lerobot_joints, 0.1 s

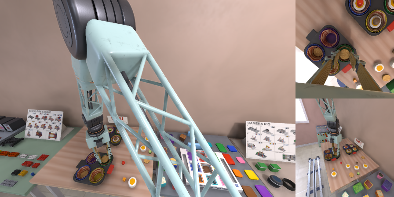R joints -52 39 109 0 31 16, 479 575 923, 0 0 -100, 58 -81 0, 45. Torso joints 136. Base. Camera 71 221 1597, 89 11 -44, 12 -99 0
{"j1.pos": -52.1, "j2.pos": 39.2, "j3.pos": 109.4, "j4.pos": 0.0, "j5.pos": 31.3, "j6.pos": 16.3, "grip.pos": 25, "t1.pos": 136.3, "forward.pos": 0.0, "left.pos": 0.0, "turn_left.pos": 0.0}

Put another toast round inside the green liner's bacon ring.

{"j1.pos": -52.1, "j2.pos": 39.2, "j3.pos": 109.4, "j4.pos": 0.0, "j5.pos": 31.3, "j6.pos": 16.3, "grip.pos": 34, "t1.pos": 136.3, "forward.pos": 0.0, "left.pos": 0.0, "turn_left.pos": 0.0}
